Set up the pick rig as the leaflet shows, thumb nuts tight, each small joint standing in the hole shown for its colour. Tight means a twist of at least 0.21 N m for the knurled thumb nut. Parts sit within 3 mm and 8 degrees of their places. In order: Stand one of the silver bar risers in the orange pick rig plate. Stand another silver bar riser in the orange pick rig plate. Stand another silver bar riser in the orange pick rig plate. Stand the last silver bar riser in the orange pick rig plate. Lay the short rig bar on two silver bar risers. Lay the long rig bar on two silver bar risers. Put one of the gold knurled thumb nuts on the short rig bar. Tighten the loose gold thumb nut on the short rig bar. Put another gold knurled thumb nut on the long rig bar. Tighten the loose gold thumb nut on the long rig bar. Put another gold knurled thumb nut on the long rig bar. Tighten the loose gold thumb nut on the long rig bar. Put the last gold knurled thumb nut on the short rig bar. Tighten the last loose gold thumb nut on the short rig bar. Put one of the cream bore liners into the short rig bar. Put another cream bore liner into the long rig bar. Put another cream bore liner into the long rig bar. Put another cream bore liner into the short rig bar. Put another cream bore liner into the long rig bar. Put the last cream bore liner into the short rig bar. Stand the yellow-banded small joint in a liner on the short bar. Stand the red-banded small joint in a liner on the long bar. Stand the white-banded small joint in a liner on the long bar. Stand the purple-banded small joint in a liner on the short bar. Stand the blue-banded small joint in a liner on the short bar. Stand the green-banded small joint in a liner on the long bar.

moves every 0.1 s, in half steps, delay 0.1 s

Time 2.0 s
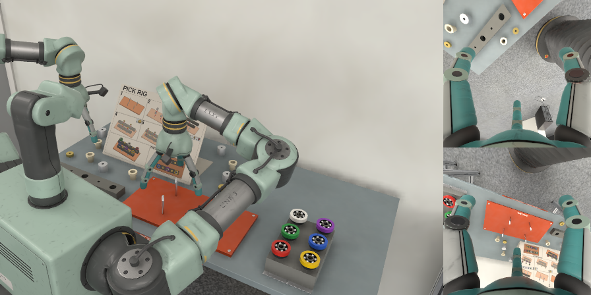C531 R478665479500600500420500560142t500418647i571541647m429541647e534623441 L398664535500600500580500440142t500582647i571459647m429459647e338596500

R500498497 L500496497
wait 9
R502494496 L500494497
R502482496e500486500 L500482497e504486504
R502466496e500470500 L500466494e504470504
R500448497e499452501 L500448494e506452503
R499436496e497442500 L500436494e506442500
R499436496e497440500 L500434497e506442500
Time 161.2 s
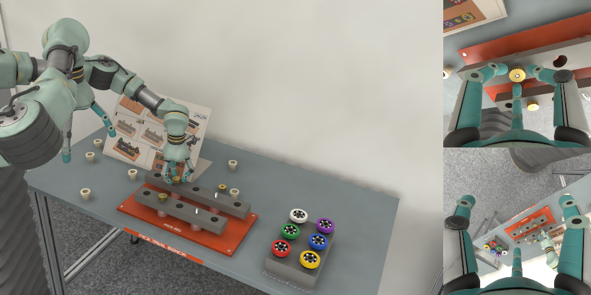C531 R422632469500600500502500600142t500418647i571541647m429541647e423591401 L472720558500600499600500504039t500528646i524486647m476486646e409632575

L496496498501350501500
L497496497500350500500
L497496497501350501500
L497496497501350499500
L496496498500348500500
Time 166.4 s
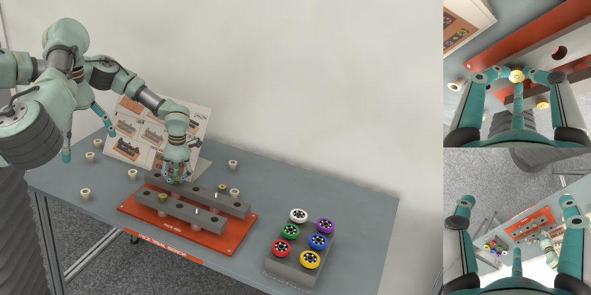C531 R422632469500600500502500600142t500418647i571541647m429541647e423591401 L473720558500600500591500459024t500520646i516488646m481493646e410632574

Lt500502500i501499500m499499500
L497492497t500503500i503499500m498498500
L497480497t500503500i504499500m498497500
L497462497t500505500i505499500m496495500
L496444498i505500500m497495500
L496434498t500504500
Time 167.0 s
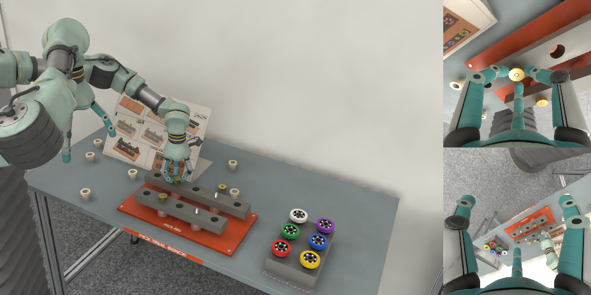C531 R422632469500600500502500600142t500418647i571541647m429541647e423591401 L473718558500600500591500458032t500524647i520486646m478491647e410630574

L496436498500502500500t500503500i504499500m498497500
L497446497
L497466497m499498500
Lt500501500
hold
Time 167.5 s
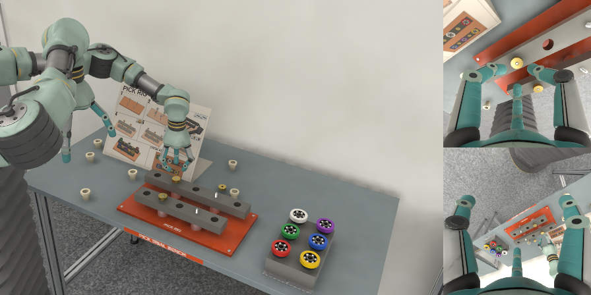C531 R422632469500600500502500600142t500418647i571541647m429541647e423591401 L473706558500600500590500457042t500529647i525485646m475486647e409623577

hold
L496496498 B501501499
B505505492
B514513479
B525522463
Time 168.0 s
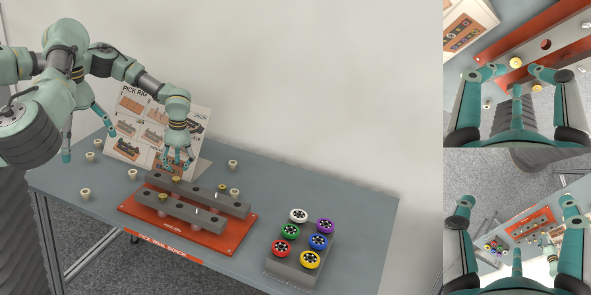C531 R422632469500600500503500600142t500418647i571541647m429541647e424591401 L474706557500600500590500456043t500529647i525485646m475485647e410623578

B535531449
B543537438
B549542430
B552544425
B551544425
